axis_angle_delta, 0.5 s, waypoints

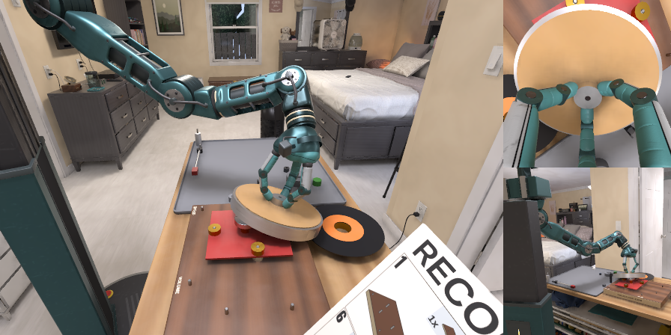R 402 -447 97, -34 -3 -94, -5 100 -1, 30, tips 0 -22 152, 21 12 152, -20 12 152. Base. Camera 115 -830 423, 43 77 -47, 87 -49 -1

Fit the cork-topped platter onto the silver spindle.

position: -0.4 0.2 4.0; rotation: 0.12 -0.99 0.08 8.2; gripper: 1.5; thumb: 0.0 2.7 -1.5; index: -3.4 -1.9 -2.3; middle: 3.3 -1.9 -2.3
base: 0.0 0.0 0.0
